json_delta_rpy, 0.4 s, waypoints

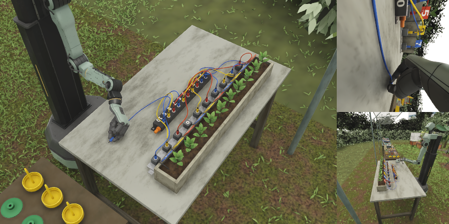R 583 -250 816, -1 -80 -60, 100 -3 3, 0, tips 20 44 148, 22 71 150, 8 53 81, -13 49 73. Base. Camera 1405 -924 2270, -37 52 -77, 81 58 0

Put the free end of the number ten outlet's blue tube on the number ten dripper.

{"arm": {"position": {"x": -1.3, "y": 0.2, "z": 21.9}, "rotation": {"roll": 0.1, "pitch": 0.3, "yaw": 0.0}, "thumb": {"thumb_x": -0.4, "thumb_y": 1.1, "thumb_z": -0.6}, "index": {"index_x": -0.3, "index_y": -3.1, "index_z": -1.1}, "middle": {"middle_x": 0.0, "middle_y": 1.1, "middle_z": -3.5}, "ring": {"ring_x": 0.0, "ring_y": 1.6, "ring_z": -4.2}}, "base": {"forward": -0.1, "left": 0.0, "turn_left": 0.0}}
